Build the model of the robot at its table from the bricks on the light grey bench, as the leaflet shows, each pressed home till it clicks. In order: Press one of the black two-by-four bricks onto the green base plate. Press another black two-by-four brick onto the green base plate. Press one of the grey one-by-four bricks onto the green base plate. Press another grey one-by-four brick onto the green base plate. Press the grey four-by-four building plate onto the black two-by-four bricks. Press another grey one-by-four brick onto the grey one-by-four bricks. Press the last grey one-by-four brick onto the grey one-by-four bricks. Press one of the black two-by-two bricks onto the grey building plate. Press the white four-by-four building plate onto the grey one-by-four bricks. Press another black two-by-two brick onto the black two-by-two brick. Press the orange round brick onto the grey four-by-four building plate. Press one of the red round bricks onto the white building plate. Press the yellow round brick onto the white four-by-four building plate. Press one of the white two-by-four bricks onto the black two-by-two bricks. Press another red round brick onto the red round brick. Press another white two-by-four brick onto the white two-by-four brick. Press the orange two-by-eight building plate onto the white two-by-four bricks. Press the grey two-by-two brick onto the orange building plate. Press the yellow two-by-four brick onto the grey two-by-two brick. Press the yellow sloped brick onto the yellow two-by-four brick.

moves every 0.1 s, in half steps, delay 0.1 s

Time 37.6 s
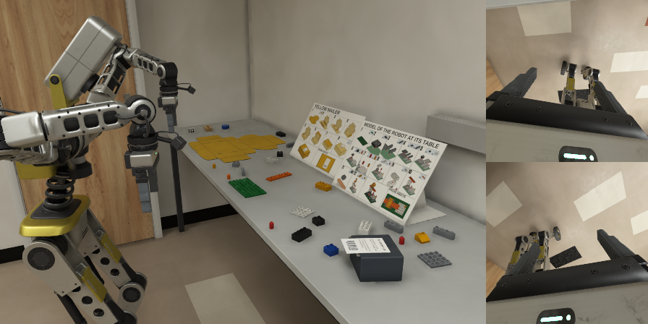C519 R441597467500600500507500400110e374548440 L429591623500600500508500400110e377524671

hold
R500506500 L500506500
R500520500e500518500 L500520500e500518500
R500536500e500536500 L500534500e500536500
R500540500e500542500 L500540500e498544500
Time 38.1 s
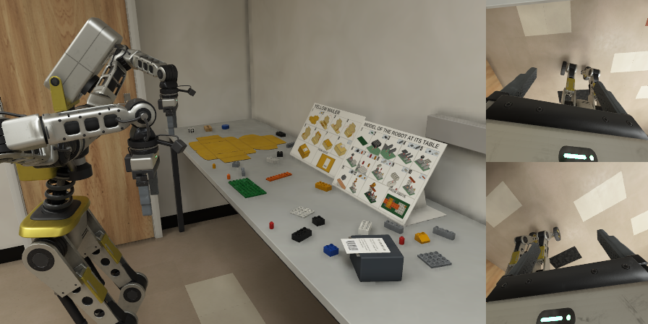C519 R441601467500600500507500400110e374550440 L429594623500600500508500400110e377525671

R500532500e500534500 L500532500e498536500
R500516500e500520500 L500518500e500520500
R500504500e500506500
hold
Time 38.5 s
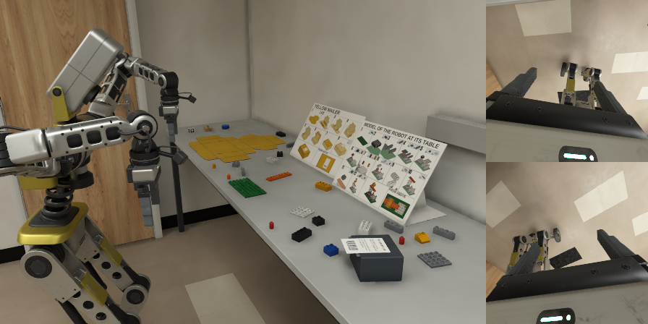C519 R441606467500600500507500400110e374557440 L429600623500600500508500400110e376532671

hold
hold
E512497
E538490
E572481
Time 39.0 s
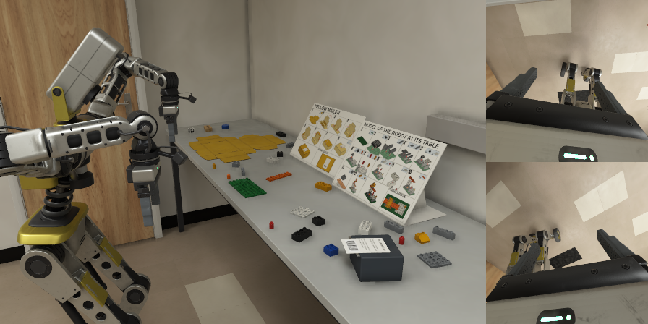C519 R441606467500600500507500400110e374557440 L429600623500600500508500400110e377532671

E601473
E615470
E610471
E586477
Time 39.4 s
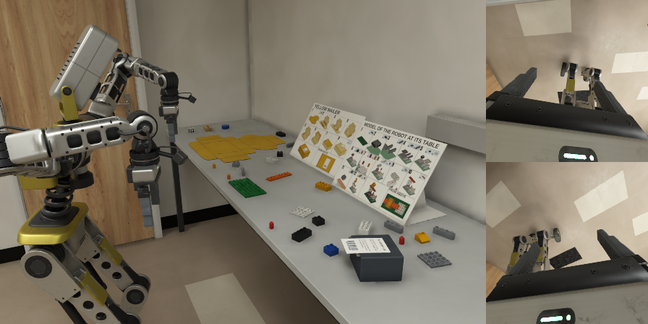C519 R441606467500600500507500400110e374557440 L429600623500600500508500400110e377532671

hold
hold
hold
hold
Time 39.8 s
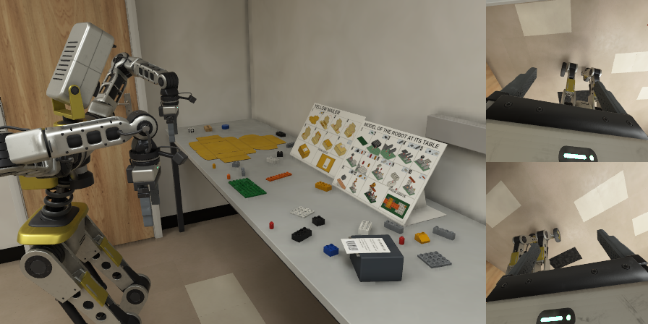C519 R441606467500600500507500400110e374557440 L429600623500600500508500400110e377532671

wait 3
E496502
E476510
E446522
E416533
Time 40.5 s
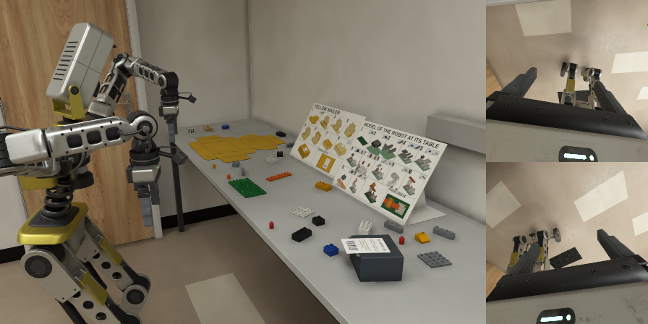C519 R441606467500600500507500400110e374557440 L429600623500600500508500400110e377532671

E402539
E408537
E435526
hold
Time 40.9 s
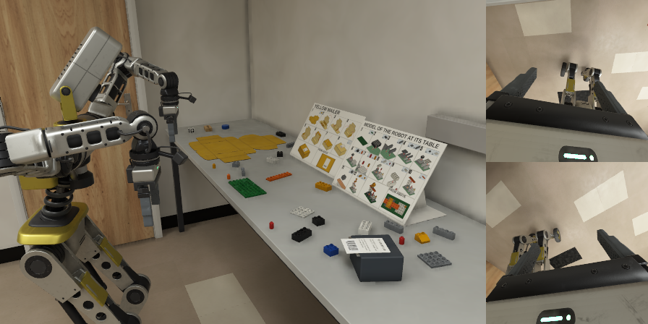C519 R441606467500600500507500400110e374557440 L429600623500600500508500400110e377532671

hold
hold
hold
hold
